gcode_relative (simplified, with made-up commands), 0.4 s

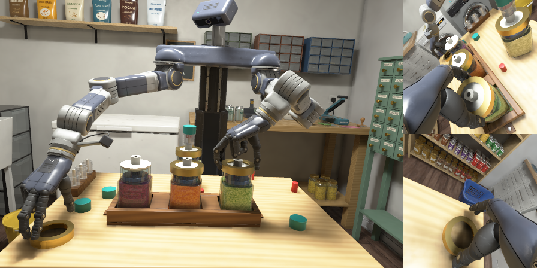R 700 -419 865, 0 0 -100, 97 -26 0, 96, tips 15 -12 123, 24 106 124, 6 107 125, -10 40 66, -21 39 59. L 584 14 972, 0 -1 -100, 6 100 -1, 82, tips 15 1 124, 24 -96 125, 7 -96 125, -10 -43 56, -22 -42 51. Base. Camera 1277 -132 1187, -98 6 -19, 5 100 5

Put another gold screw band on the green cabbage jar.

T2 G91 G1 X-0.5 Y-0.3 Z-0.3 A0.0 B0.0 C7.0 S90.7
T2 M100 (thumb) 0.2 19.8 -1.4
T2 M100 (index) 1.4 -13.7 -1.1
T2 M100 (middle) -0.8 -13.6 -0.6
